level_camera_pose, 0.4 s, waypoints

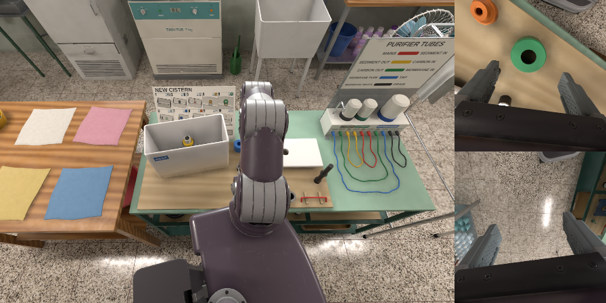R 417 544 -280, 0 100 0, -24 0 97, 94. L 76 926 344, -1 100 -1, -93 -1 -38, 91. Base. Head 76 60. Camera 1030, 0 86 50, 100 0 0
R604636180500600500476500597094 L519731336499600499407499462091 B500500500 E500500

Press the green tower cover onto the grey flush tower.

L521739335500600500408500462091
